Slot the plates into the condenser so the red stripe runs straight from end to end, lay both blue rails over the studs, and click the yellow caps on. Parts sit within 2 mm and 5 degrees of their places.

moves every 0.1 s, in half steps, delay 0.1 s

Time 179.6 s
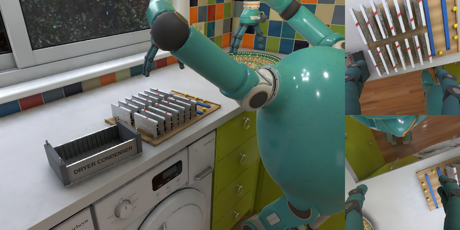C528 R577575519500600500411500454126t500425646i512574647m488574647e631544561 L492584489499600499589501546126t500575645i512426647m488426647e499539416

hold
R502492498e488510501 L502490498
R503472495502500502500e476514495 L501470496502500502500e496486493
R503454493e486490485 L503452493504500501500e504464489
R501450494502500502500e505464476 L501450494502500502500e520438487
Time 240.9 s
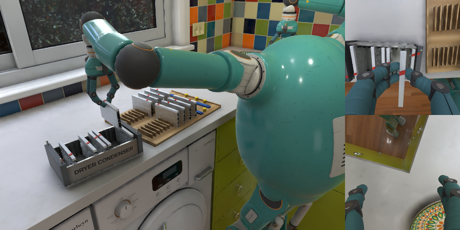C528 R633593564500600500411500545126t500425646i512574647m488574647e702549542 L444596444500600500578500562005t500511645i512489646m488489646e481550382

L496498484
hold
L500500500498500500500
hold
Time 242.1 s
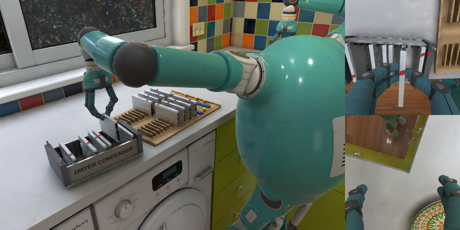C528 R633593564500600500411500545126t500425646i512574647m488574647e702549542 L443606442504600491579502562005t500511645i512489646m488489646e480550384

L497510505
L499508502504500501500
L501508498507500504500
L504512493508500506500
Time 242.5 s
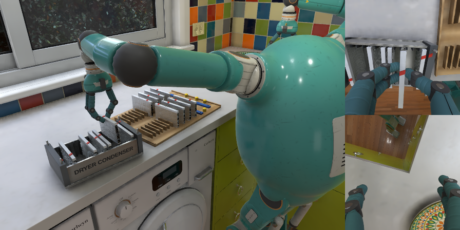C528 R633593564500600500411500545126t500425646i512574647m488574647e702549542 L442609442504600493579501562005t500511645i512489646m488489646e480550384

L506514490508500506500
L505510495505500505500
hold
L500500500
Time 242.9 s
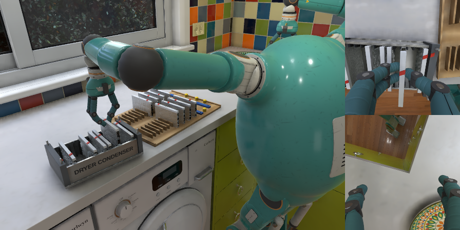C528 R633593564500600500411500545126t500425646i512574647m488574647e702549542 L443611441499600498579502562005t500511645i512489646m488489646e483551380

hold
L500502500
L500512500
L500524500
L502532500502500500500e499508496
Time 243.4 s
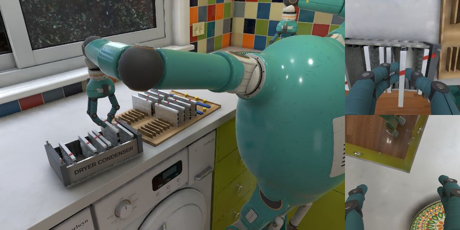C528 R633593564500600500411500545126t500425646i512574647m488574647e702549542 L443613441499600497579502562005t500511645i512489646m488489646e483551380

L502534500t500491496i500507497m500507497
L500526500t500497499i500502499m500503499
L500518500t500501500i500499500m500499500
L500508500t500502500i500498500m500498500
